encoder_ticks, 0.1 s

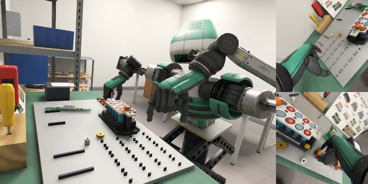R joints 117 60 -85 134 67 -86 74, 480 -140 49, 0 -1 -100, 100 0 0, 14, tips 15 27 125, 15 67 125, 7 43 74, -10 40 66, -22 40 59. L joints 129 78 -83 117 94 -78 21, 510 270 148, 0 1 -100, -94 34 0, 53, tips 16 -1 125, 15 -93 125, 6 -43 74, -10 -41 66, -22 -39 59. Torso joints 120. Base. Camera 821 587 313, -54 -81 -24, -84 52 13
3385,2732,1077,3574,2815,1067,2890,14,15,27,125,15,67,125,7,43,74,-10,40,66,-22,40,59,3519,2933,1103,3375,3113,1155,2289,53,16,-1,125,15,-93,125,6,-43,74,-10,-41,66,-22,-39,59,120,0,0,2048

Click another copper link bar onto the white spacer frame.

3389,2735,1056,3577,2803,1079,2897,13,14,26,125,15,68,125,7,44,74,-10,40,66,-21,39,59,3518,2933,1102,3375,3113,1156,2289,53,16,-1,124,15,-94,125,6,-43,75,-10,-41,66,-21,-39,59,121,0,0,2048
